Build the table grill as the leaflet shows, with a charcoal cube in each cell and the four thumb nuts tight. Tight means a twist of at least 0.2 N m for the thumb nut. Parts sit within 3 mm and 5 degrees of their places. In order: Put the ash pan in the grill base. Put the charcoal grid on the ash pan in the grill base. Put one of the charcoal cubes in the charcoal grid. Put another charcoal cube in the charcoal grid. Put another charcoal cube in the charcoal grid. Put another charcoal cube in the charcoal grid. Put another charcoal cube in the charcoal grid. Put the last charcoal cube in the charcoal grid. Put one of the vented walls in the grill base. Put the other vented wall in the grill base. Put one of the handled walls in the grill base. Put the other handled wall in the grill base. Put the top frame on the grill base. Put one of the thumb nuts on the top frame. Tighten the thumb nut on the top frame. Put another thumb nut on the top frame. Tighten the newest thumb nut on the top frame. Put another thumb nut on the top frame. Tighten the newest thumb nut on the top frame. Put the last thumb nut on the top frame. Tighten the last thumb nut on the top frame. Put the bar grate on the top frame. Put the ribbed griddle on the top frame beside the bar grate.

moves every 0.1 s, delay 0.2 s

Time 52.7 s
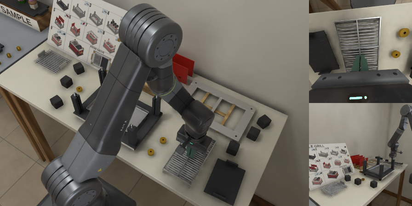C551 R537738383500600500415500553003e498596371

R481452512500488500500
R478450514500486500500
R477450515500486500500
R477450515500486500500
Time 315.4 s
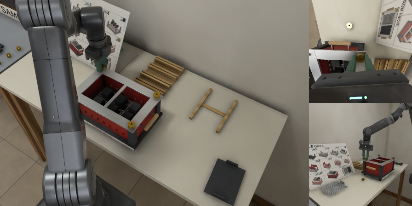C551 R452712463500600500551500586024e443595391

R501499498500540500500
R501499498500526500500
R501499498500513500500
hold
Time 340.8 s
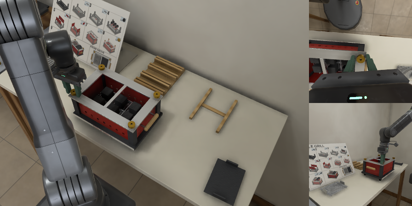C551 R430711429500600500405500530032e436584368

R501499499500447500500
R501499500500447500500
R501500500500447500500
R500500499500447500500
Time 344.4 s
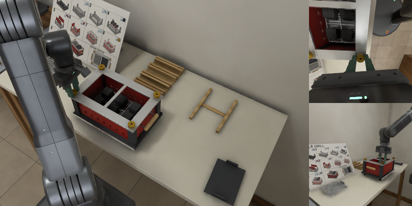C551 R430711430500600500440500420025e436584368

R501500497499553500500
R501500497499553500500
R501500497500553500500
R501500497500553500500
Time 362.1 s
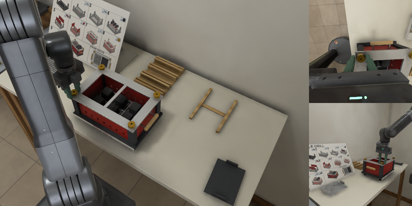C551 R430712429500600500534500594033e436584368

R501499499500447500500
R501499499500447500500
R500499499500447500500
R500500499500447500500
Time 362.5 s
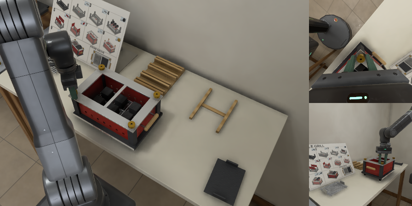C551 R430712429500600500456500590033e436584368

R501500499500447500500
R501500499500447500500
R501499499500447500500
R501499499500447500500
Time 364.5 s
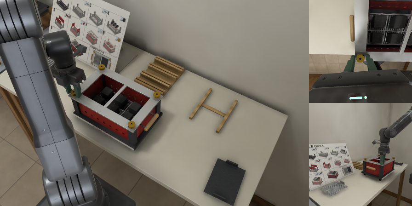C551 R430712429500600500596500474033e436584368

R501499499500474500500
R500500499500487500500
R500500500501496500500
hold
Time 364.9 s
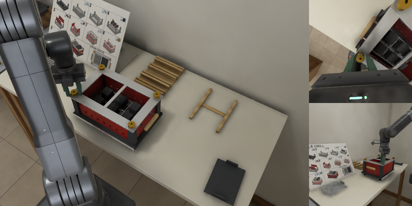C551 R430712429500600500599500516033e436584368

R501499499500500500500
hold
R501499499500502500467
R501499499500509500500
R501500499500519500500
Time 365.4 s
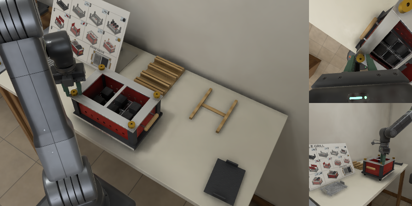C551 R430712429501600500599499516033e436584368

R500500499500534500500
R500500499500546500500
R501499499500551500500
R501499499500553500500
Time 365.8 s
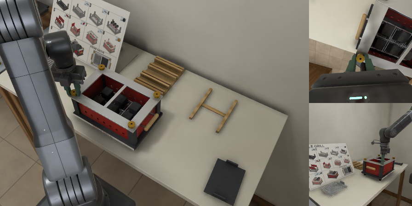C551 R430712429500600500598500478025e436584368

R501499499500553500500
R501499499500553500500
R501499499500553500500
R502499499500553500500
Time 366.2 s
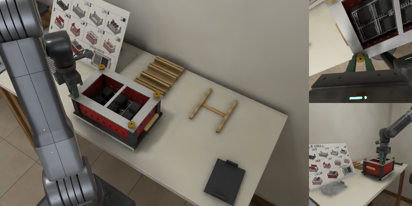C551 R430712429500600500553500415025e436584368

R502499498500553500500
R502499498500553500500
R502499498500553500500
R502499498500553499500
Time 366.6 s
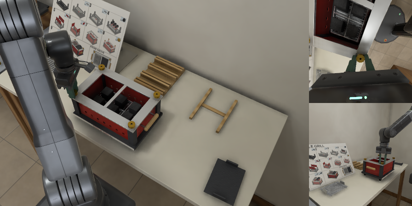C551 R430712430499600500467500406025e436584368

R502499497500553499500
R501499497500553500500
R501499498500553500500
R501499498499553500500
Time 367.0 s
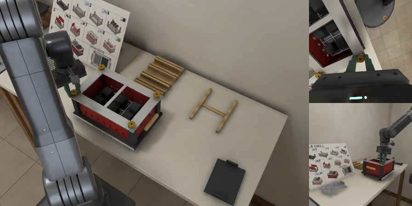C551 R430712430500600501409500458024e436584368

R501499498500553500500
R501499498500553500500
R501499499500554500500
R501500500500482500500
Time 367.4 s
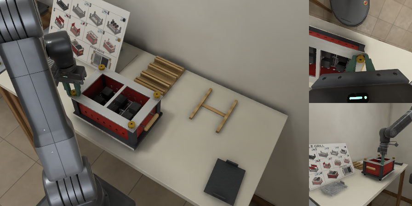C551 R430712429500600500406500534026e436584368

hold
R501500499
hold
hold
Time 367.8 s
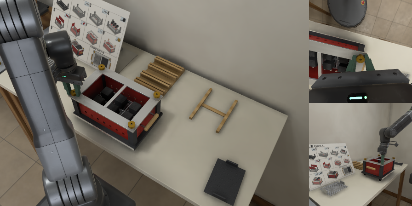C551 R430712429500600500402500519024e436584368

R501500499500508500500
R501500499500519500500
R501500499500533500500
R501500499500545500500
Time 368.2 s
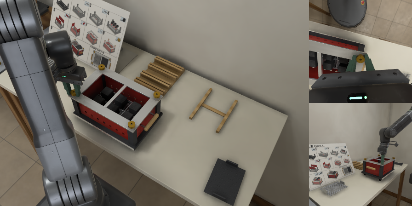C551 R430712429500600500404500528024e436584368

R501500499500550499500
R501500499500551499500
R502500499500552500500
R502500499500552500500
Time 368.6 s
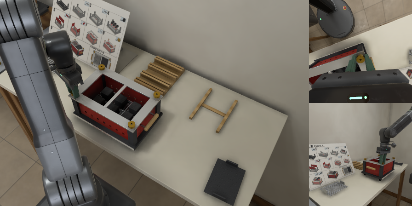C551 R430712429500600500448500586025e436584368

R501499498500551499500
R501499498500551499500
R501499498500551500500
R501500498500550500500
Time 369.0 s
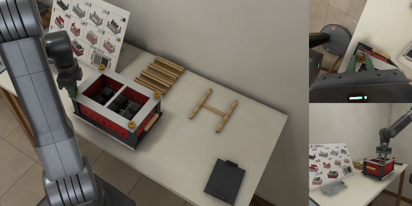C551 R430712430501600500513500599025e436584368

R500500498500539500500
R500499498500525500500
R500499498500513500500
R500499498500505500500
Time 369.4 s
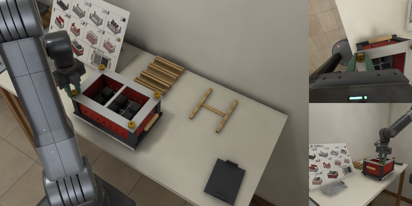C551 R430712429501600500571500570025e436584368

hold
hold
R500499498500500501515
hold
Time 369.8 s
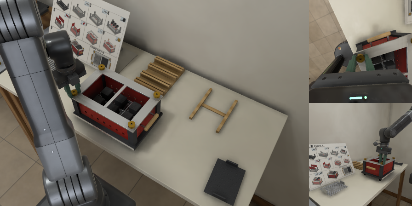C551 R430712429501600500574500567025e436584368

hold
hold
hold
hold
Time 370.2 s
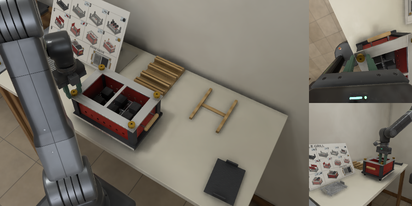C551 R430712429500600500574500567040e436584368

R501494500
R501483500
R497479508500494500500
R491483521500483500500
R486495533500474500500
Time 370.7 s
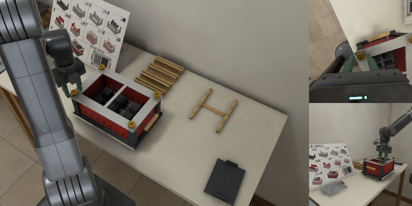C551 R430709429500600499574500567040e437583366

R483509541500469500500
R482518544500467500500
R481520544500466500500
R482520544501466500500
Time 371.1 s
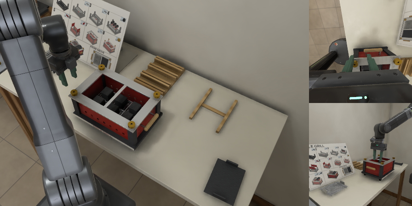C551 R424707445500600499541501591040e431589378

R482520543501466500500
R482519543500466500500
R482519544500466501500
R482520543501466501500
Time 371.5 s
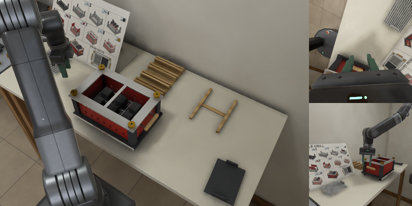C551 R415717464501600499491501600040e424602395

R482520543501466501500
R483518541501468500500
R484517537501471500500
R486514531501475500500
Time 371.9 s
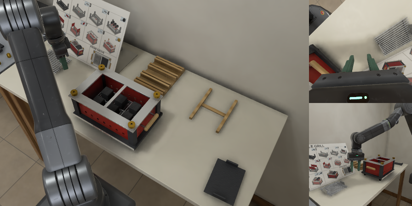C551 R408724482501600500448501586040e420613406

R489511526500479500500
R492508519500484500500
R495505513501489501500
R497502506501494501500
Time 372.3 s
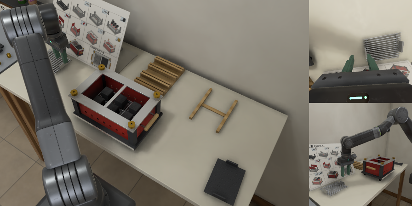C551 R401732497501600499418501557040e415630417

R499500502
hold
hold
hold
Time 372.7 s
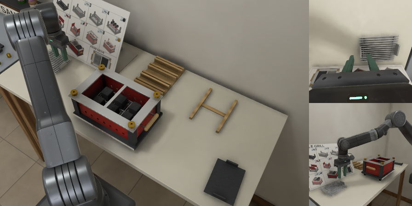C551 R400733500500600500414500551040e415632419

R499505498500502500488
R498511498500503500500
R498516498500502500500
R499518498500502500500
R500517498
